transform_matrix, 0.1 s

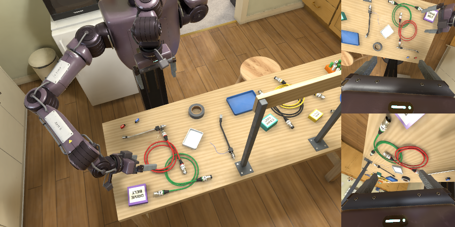R 504 -208 142, -9 69 -71, -78 -50 -38, 110. L 372 -56 425, 0 0 -100, 0 -100 0, 110. Base. Camera 981 -188 1091, -56 14 -82, 38 92 -10
right matrix: 0.621 -0.778 -0.094 0.504 -0.519 -0.498 0.695 -0.208 -0.588 -0.382 -0.713 0.142; gripper: 0.110
left matrix: 1.000 0.000 -0.002 0.372 0.000 -1.000 0.003 -0.056 -0.002 -0.003 -1.000 0.425; gripper: 0.110
base: 0.000 0.000 0.000

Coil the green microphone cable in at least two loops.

right matrix: 0.825 -0.545 -0.148 0.513 -0.359 -0.709 0.608 -0.170 -0.436 -0.448 -0.780 0.115
left matrix: 1.000 0.000 -0.001 0.372 0.000 -1.000 0.001 -0.057 -0.001 -0.001 -1.000 0.425
